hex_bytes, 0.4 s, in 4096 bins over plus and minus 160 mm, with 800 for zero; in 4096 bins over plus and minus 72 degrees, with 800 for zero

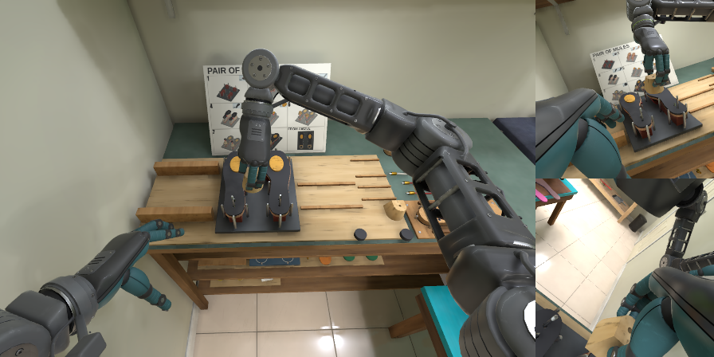R -33 432 368, -20 98 0, 2 0 -100, 36, tips 15 20 124, 23 70 125, 5 71 125, -10 42 56. L -165 414 152, 37 91 18, 2 18 -98, 96, tips 15 12 123, 21 -106 124, 4 -106 125, -13 -107 122. Head -46 50. Camera 1521, 0 77 64, 100 0 0

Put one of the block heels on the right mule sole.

5E781E9AC800800800C767F37FC8018008008008008008007F380C801800800800800800800000800800800800800800800800800800800800800800
